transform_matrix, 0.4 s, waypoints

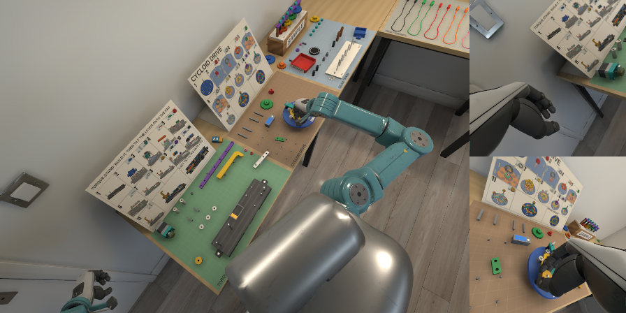R 351 -546 91, 0 1 -100, 76 -65 0, 13, tips 16 33 124, 23 56 124, 9 65 126. L 572 320 142, -1 0 -100, -95 30 1, 16, tips 15 -31 125, 24 -63 126, 7 -63 126. Base. Camera 156 46 916, 36 -33 -87, -83 -55 -13
right matrix: 0.648 0.762 0.003 0.351 0.762 -0.648 0.011 -0.546 0.011 -0.005 -1.000 0.091; gripper: 0.013; thumb: 0.016 0.033 0.124; index: 0.023 0.056 0.124; middle: 0.009 0.065 0.126
left matrix: -0.299 -0.954 -0.007 0.572 -0.954 0.299 0.001 0.320 0.001 0.007 -1.000 0.142; gripper: 0.016; thumb: 0.015 -0.031 0.125; index: 0.024 -0.063 0.126; middle: 0.007 -0.063 0.126
base: 0.000 0.000 0.000

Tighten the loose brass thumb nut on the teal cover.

right matrix: 0.906 0.423 0.000 0.347 0.423 -0.906 0.001 -0.551 0.000 -0.001 -1.000 0.090; gripper: 0.025; thumb: 0.015 0.025 0.125; index: 0.024 0.068 0.126; middle: 0.006 0.069 0.125
left matrix: -0.299 -0.954 -0.006 0.571 -0.954 0.299 0.002 0.318 0.000 0.007 -1.000 0.144
base: 0.000 0.000 -0.002
